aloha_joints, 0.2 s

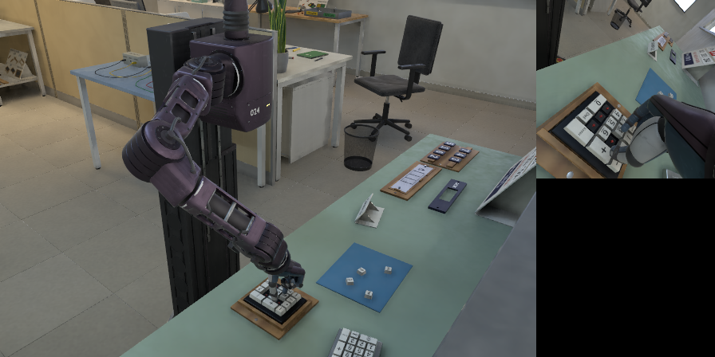R joints 79 70 -123 99 117 -34 -80, 358 -284 814, -1 -12 -99, 11 99 -12, 13, tips 13 21 105, 13 57 105, 5 36 62, -8 34 55, -18 34 49. Torso joints 712. Base. Camera 735 -940 1502, -47 75 -47, 85 53 1
[1.379, 1.229, -2.152, 1.736, 2.045, -0.590, -1.397, 0.16, 0.013, 0.021, 0.105, 0.013, 0.057, 0.105, 0.005, 0.036, 0.062, -0.008, 0.034, 0.055, -0.018, 0.034, 0.049, 0.712, 0.000, 0.000, 0.000]

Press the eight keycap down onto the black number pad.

[1.369, 1.226, -2.149, 1.730, 2.052, -0.587, -1.408, 0.16, 0.013, 0.021, 0.105, 0.013, 0.056, 0.105, 0.005, 0.037, 0.061, -0.008, 0.033, 0.055, -0.018, 0.033, 0.050, 0.712, 0.000, 0.000, 0.000]
